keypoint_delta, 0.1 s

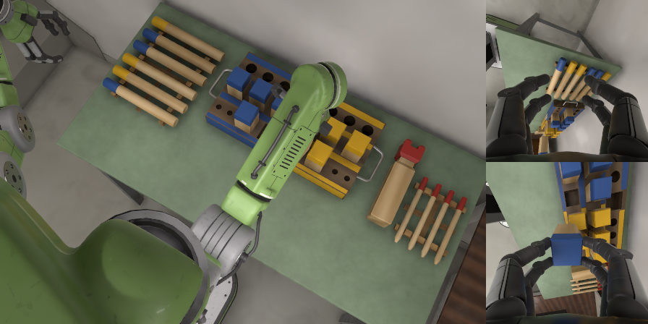R 113 932 365, -1 100 5, 64 -3 76, 42, tips 18 -29 146, 18 29 146, -18 29 146, -18 -29 146. L -481 970 627, 36 93 7, 18 -14 97, 52, tips 19 34 146, 18 -34 146, -18 -34 146, -18 34 146. Base. Camera 1199, -1 95 31, 100 2 0

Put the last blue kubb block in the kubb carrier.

R464506550510499511485500493t500523492i500468488m500468488r500532488 L500500500499500496501499504t500500500i500499500m500499500r500500500 B500500500
